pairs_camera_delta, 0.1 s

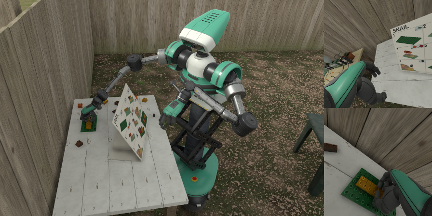R -486 93 1590, -6 83 55, -98 4 -17, 1, tips 17 35 107, 18 59 108, 6 44 74, -10 40 66, -22 39 60. L 32 80 1212, -5 83 55, 77 -32 55, 53, tips 15 -13 124, 24 -81 126, 6 -81 125, -10 -40 66, -21 -39 60. Base. Camera 1001, 5 -83 -55

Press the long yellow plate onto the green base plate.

R: position x=+0 y=+5 z=+3 grip=+1 thumb thumb_x=+0 thumb_y=-1 thumb_z=-1 index index_x=+0 index_y=-2 index_z=+0 middle middle_x=+0 middle_y=+0 middle_z=+0 ring ring_x=+0 ring_y=+0 ring_z=-1 little little_x=+0 little_y=+0 little_z=-1 | L: position x=+0 y=+0 z=+0 grip=-1 thumb thumb_x=+0 thumb_y=+0 thumb_z=+0 index index_x=+0 index_y=+0 index_z=+0 middle middle_x=+0 middle_y=+0 middle_z=+0 ring ring_x=+0 ring_y=+0 ring_z=+0 little little_x=+0 little_y=+0 little_z=+0 | base forward=+0 left=+0 turn_left=+0.0
